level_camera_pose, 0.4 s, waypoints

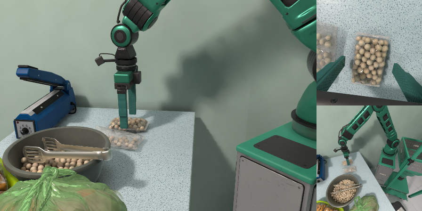R -103 400 968, 0 100 0, 15 0 99, 110. Camera 439, 0 35 94, 100 1 0
R474600492500600500515500599110

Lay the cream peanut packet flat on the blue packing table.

R474606492500600500514500599110
